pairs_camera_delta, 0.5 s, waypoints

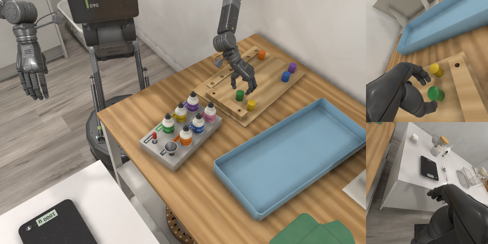R -450 -127 1098, -1 64 77, 22 75 -62, 96, tips 15 -12 123, 21 106 124, 4 106 125, -13 107 122, -28 104 102. L 247 -141 1436, -1 64 77, -88 -36 30, 44, tips 15 -17 124, 24 -76 125, 6 -77 125, -10 -40 66, -21 -39 60. Base. Camera 1081, 0 -64 -77

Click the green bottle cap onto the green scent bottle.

R: position x=+0 y=+0 z=+0 rotation rx=+0.0 ry=+0.0 rz=+0.0 | L: position x=+0 y=+17 z=+21 rotation rx=-0.1 ry=+0.1 rz=+0.0 grip=-32 thumb thumb_x=+0 thumb_y=-15 thumb_z=+0 index index_x=+0 index_y=+15 index_z=+0 middle middle_x=+0 middle_y=+15 middle_z=+0 ring ring_x=+0 ring_y=+0 ring_z=+0 little little_x=+1 little_y=+0 little_z=+0 | base forward=+0 left=+0 turn_left=+0.0
